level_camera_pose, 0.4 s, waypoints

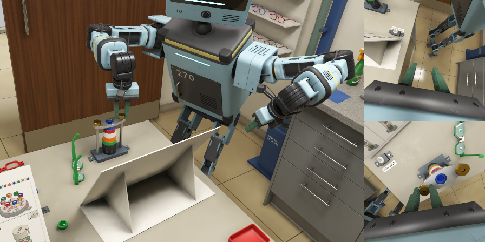R -140 719 1121, 0 100 1, -96 0 -29, 25. L 324 653 1019, -31 84 44, 81 0 58, 40. Base. Camera 888, 6 54 84, 99 -12 0
R465680530500600501404500471025 L581663505469584544581500558040 B500500500

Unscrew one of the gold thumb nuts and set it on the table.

R465680531501600502401500512040
